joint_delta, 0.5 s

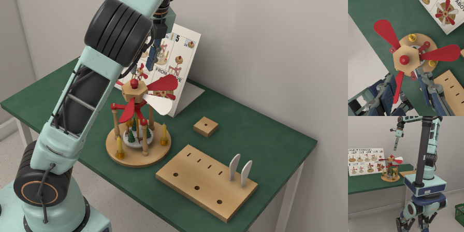R joints 50 28 76 98 -13 74 -41, 452 120 335, -8 23 -97, 92 -35 -16, 40. Torso joints 370. Base. Camera -278 -606 1061, 57 48 -67, 64 -77 0

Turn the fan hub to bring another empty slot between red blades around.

R329486416547375441598500
